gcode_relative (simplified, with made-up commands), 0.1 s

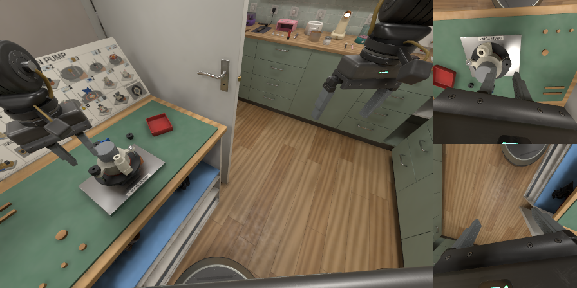R 423 -318 1126, 0 0 -100, 0 100 0, 110. L 393 307 1048, 1 0 -100, -62 78 -1, 36. Camera 127 -5 1361, 67 -4 -74, -6 -100 0

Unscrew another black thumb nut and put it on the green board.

T2 G91 G1 X-0.7 Y-0.2 Z-1.2 A-0.2 B0.0 C-0.5 S35.6
